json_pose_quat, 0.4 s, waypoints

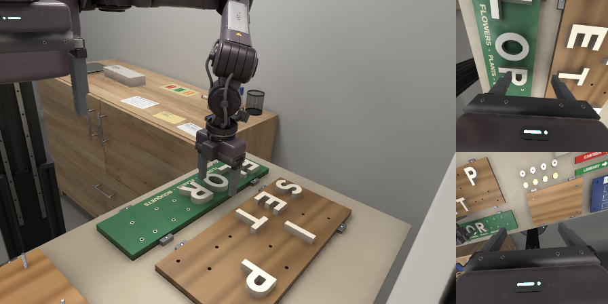R 433 -34 323, 0 0 -100, 0 -100 0, 110. L 359 334 56, 0 0 -100, 98 18 0, 84. Base. Camera 851 -98 479, -65 60 -46, 65 76 9
{"right": {"position": [0.433, -0.034, 0.323], "rotation": [0.001, 1.000, 0.000, -0.001], "gripper": 0.110}, "left": {"position": [0.359, 0.334, 0.056], "rotation": [0.002, 0.642, 0.767, 0.000], "gripper": 0.084}, "base": [0.000, 0.000, 0.000]}

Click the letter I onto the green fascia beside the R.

{"right": {"position": [0.434, -0.034, 0.322]}, "left": {"position": [0.507, 0.391, 0.057], "rotation": [0.002, 0.642, 0.766, 0.001]}}
